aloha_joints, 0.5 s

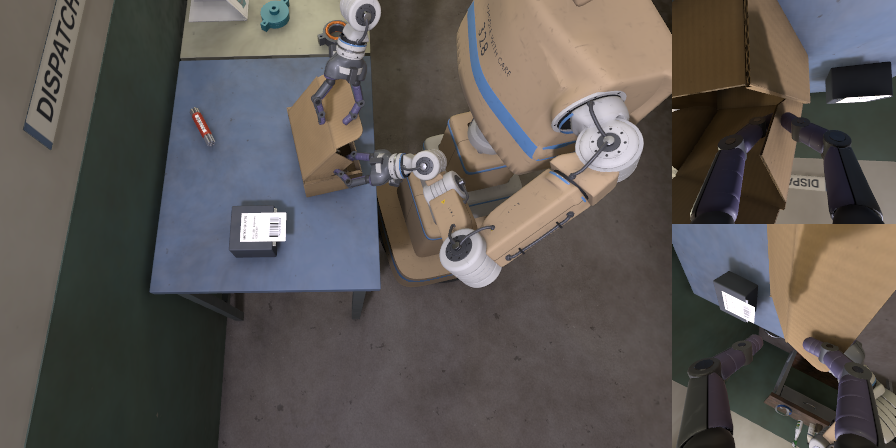R joints 111 16 -100 104 -55 -2 -4, 442 -9 251, 33 43 -84, -93 0 -37, 43, tips 0 -31 146, 0 28 146. L joints 62 25 -118 114 48 -64 -35, 450 53 112, 82 -36 -45, 40 92 0, 0, tips 0 4 144, 0 -9 147. Torso joints 540. Base. Camera 539 528 1101, -5 -32 -95, -97 22 -3
[1.088, 0.428, -2.059, 1.984, 0.835, -1.113, -0.616, 0.00, 0.000, 0.004, 0.144, 0.000, -0.009, 0.147, 1.945, 0.283, -1.749, 1.812, -0.953, -0.035, -0.070, 0.34, 0.000, -0.031, 0.146, 0.000, 0.028, 0.146, 0.540, 0.000, 0.000, 0.000]

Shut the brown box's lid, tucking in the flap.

[1.088, 0.432, -2.042, 1.984, 0.798, -1.112, -0.596, 0.00, 0.000, -0.013, 0.136, 0.000, 0.031, 0.116, 1.803, 0.244, -1.807, 1.621, -0.892, 0.038, -0.202, 0.38, 0.000, -0.031, 0.146, 0.000, 0.033, 0.147, 0.540, 0.000, 0.000, 0.000]
